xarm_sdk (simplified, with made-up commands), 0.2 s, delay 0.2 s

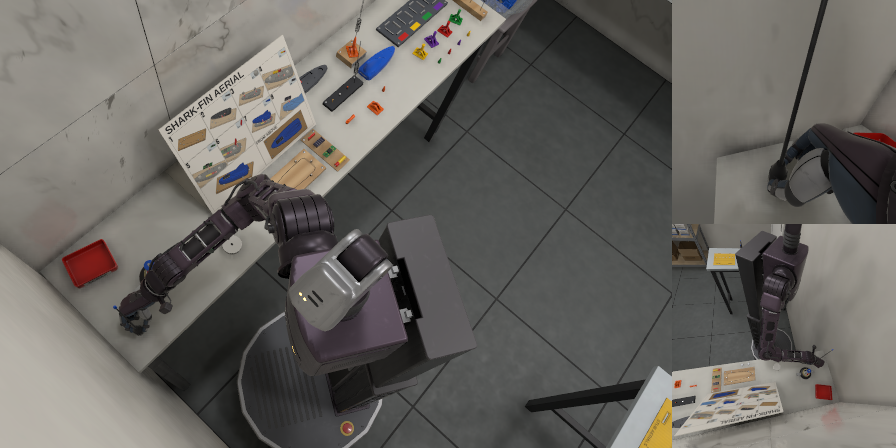R 449 -163 32, 8 49 -87, 99 -16 0, 8, tips 13 25 104, 13 54 105, 5 38 52, -9 36 47, -18 35 43. Base. Camera 206 175 1389, -20 -34 -92, -96 25 12
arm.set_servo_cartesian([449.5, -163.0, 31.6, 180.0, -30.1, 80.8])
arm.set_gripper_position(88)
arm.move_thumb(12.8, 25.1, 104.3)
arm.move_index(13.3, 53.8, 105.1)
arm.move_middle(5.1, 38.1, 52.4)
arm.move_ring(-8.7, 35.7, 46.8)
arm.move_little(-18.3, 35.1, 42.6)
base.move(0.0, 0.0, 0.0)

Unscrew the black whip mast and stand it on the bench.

arm.set_servo_cartesian([449.6, -164.1, 22.8, 180.2, -29.8, 80.0])
arm.set_gripper_position(107)
arm.move_thumb(12.7, 22.9, 104.4)
arm.move_index(13.2, 56.2, 105.2)
arm.move_middle(5.1, 37.7, 52.9)
arm.move_ring(-9.0, 35.1, 47.3)
arm.move_little(-17.9, 34.7, 43.4)
